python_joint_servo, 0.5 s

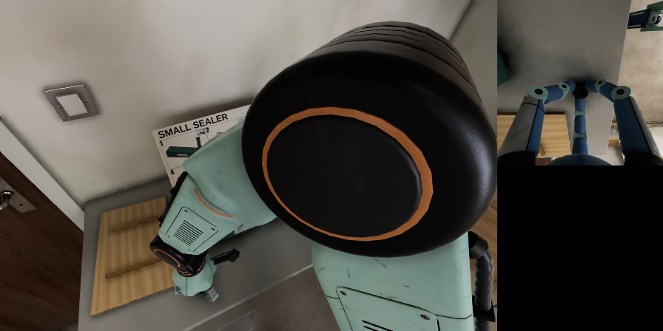R joints -41 17 129 -10 29 -103, 262 242 18, 0 0 -100, -89 46 0, 19, tips 0 -17 146, 15 9 146, -16 9 146. Torso joints 281. Base. Camera 50 186 635, 67 -21 -71, -30 -96 0
arm.servo_j([-0.717, 0.301, 2.255, -0.179, 0.498, -1.790])
arm.gripper.move(0.019)
arm.move_thumb(0.000, -0.017, 0.146)
arm.move_index(0.015, 0.009, 0.146)
arm.move_middle(-0.016, 0.009, 0.146)
torso.move(0.281)
base.move(0.000, 0.000, 0.000)

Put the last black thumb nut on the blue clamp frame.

arm.servo_j([-0.721, 0.249, 2.245, -0.162, 0.559, -1.805])
arm.gripper.move(0.004)
arm.move_thumb(0.000, -0.009, 0.143)
arm.move_index(0.005, 0.003, 0.141)
arm.move_middle(-0.006, 0.003, 0.141)
